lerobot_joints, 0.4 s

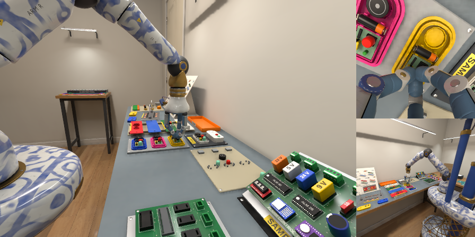R joints -39 39 -19 92 15 51 14, 517 225 44, 0 0 -100, 100 1 0, 0, tips 0 -7 147, 6 3 147, -6 4 147. Torso joints 521. Base. Camera 378 -347 265, 23 94 -26, 97 -24 2
{"j1.pos": -39.4, "j2.pos": 39.3, "j3.pos": -18.8, "j4.pos": 91.7, "j5.pos": 15.2, "j6.pos": 51.3, "j7.pos": 14.5, "grip.pos": 0, "thumb_x.pos": 0.0, "thumb_y.pos": -7.4, "thumb_z.pos": 146.9, "index_x.pos": 6.3, "index_y.pos": 3.5, "index_z.pos": 147.5, "middle_x.pos": -6.5, "middle_y.pos": 3.7, "middle_z.pos": 147.1, "t1.pos": 520.6, "forward.pos": 0.0, "left.pos": 0.0, "turn_left.pos": 0.0}

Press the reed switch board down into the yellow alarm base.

{"j1.pos": -39.1, "j2.pos": 39.8, "j3.pos": -18.6, "j4.pos": 92.0, "j5.pos": 15.4, "j6.pos": 50.5, "j7.pos": 14.2, "grip.pos": 0, "thumb_x.pos": 0.0, "thumb_y.pos": -2.9, "thumb_z.pos": 144.3, "index_x.pos": 0.2, "index_y.pos": -0.2, "index_z.pos": 144.5, "middle_x.pos": 0.1, "middle_y.pos": 0.0, "middle_z.pos": 143.7, "t1.pos": 520.5, "forward.pos": 0.1, "left.pos": -0.1, "turn_left.pos": 0.0}
